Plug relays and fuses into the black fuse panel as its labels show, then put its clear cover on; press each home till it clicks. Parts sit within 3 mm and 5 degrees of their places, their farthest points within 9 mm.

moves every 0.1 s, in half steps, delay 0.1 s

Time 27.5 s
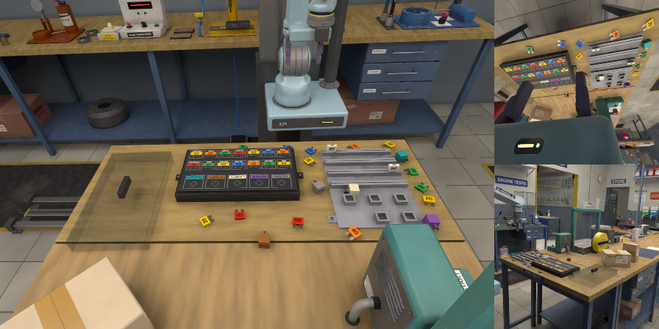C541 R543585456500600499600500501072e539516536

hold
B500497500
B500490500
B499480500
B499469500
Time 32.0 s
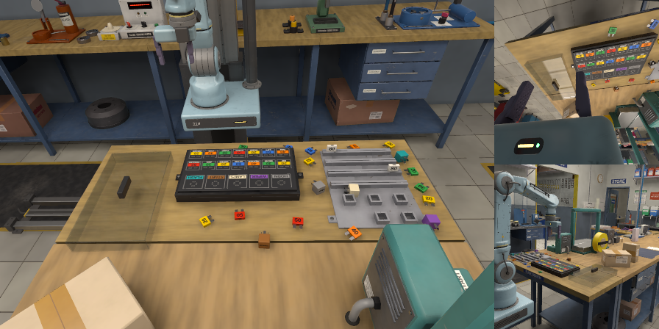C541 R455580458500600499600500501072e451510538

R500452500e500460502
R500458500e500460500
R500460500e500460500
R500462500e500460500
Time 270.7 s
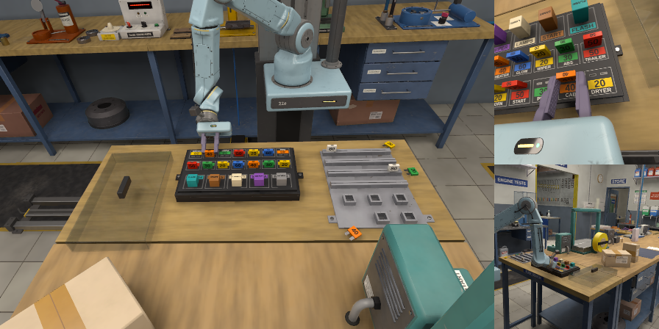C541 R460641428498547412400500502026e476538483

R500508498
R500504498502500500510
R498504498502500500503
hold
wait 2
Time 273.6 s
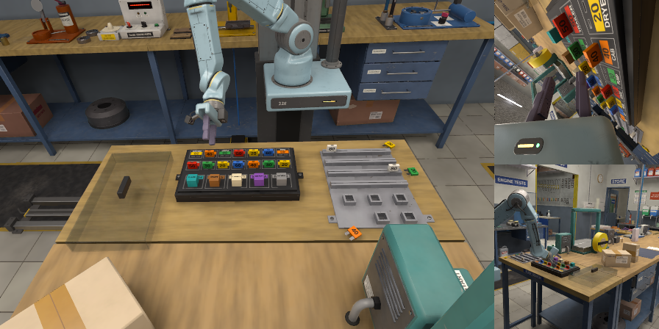C541 R470632427494555416531580551034e469529503

R585498499511526475500
R583498497508526477500
R583498495508526477500
R587498493509526475500e554482463
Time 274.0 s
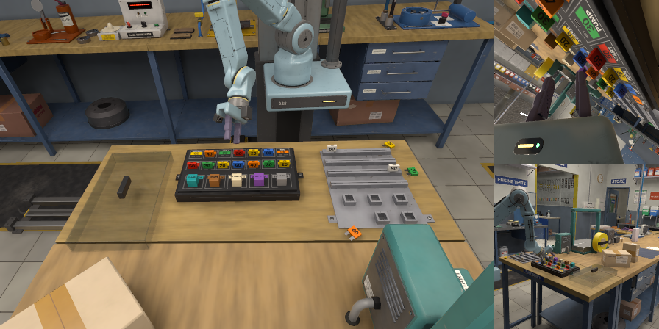C541 R486631427490561421553570548034e478525496

R587498495509528475500e556486464
R587500495508530477500e563486458
R593500494506530479500
R593502494506528481500
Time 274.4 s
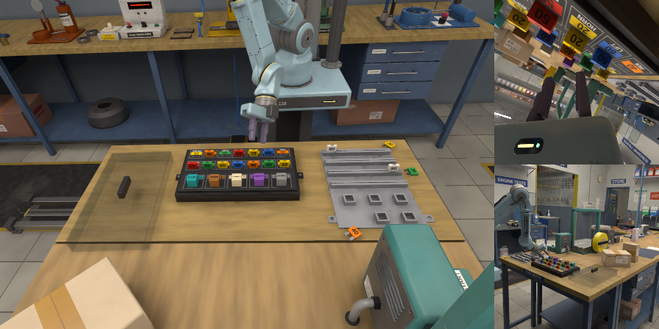C541 R509631426485568428576554536034e495521485

R595504498506530481500
R598508502506532479500e575500460
R599510511506532479500e572504463
R597510516506532481500e576504466
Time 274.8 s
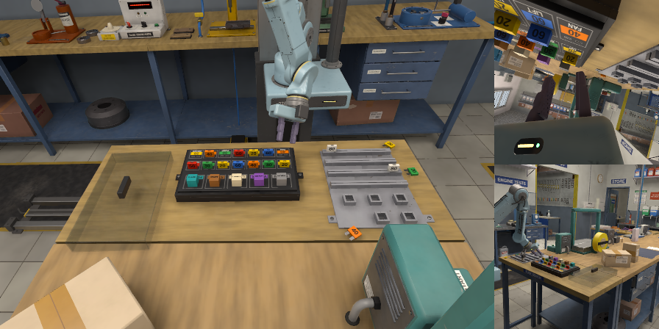C541 R530633426481574435590539518034e511521476

R597510518504532482500e578506468
R597512518504532482500e579508472
R595512518504534484500e581510476
R591510518504534484500e577510480
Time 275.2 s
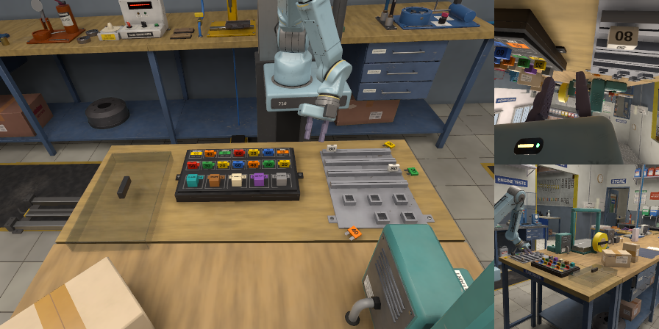C541 R551635430476578443596526496034e528522470

R588512519504534484500e574512482
R586512519503534486500e574514484
R587512517501534486500e574518488
R589512517501534486500e573520492
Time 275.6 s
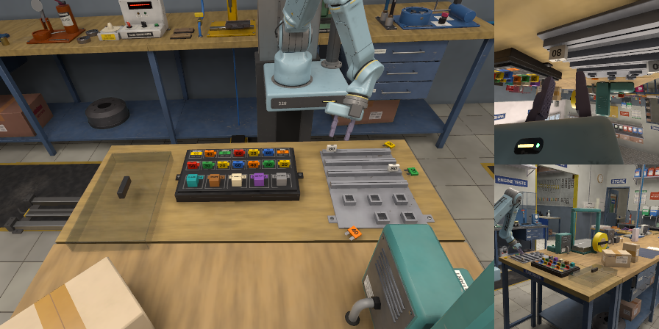C541 R571637435472583451594515471034e545525466

R587514517501536488500e571522491
R583514517499536490500e569524493
R581514517499534490500e567526495
R581514517499536490500e566526499
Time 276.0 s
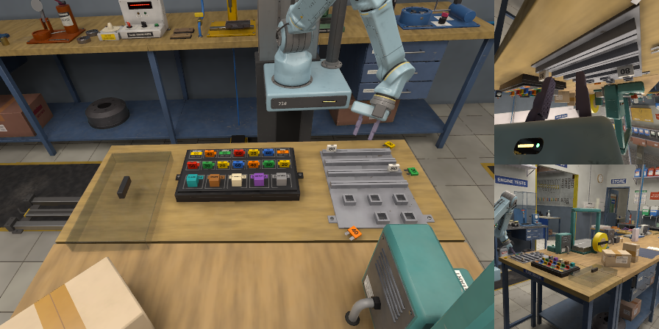C541 R590641439467585460584507446034e561530465

R581514515499536492500e566528501
R581514515499536492500e566532503
R577516514497536494500e564532503
R559518512497534494500
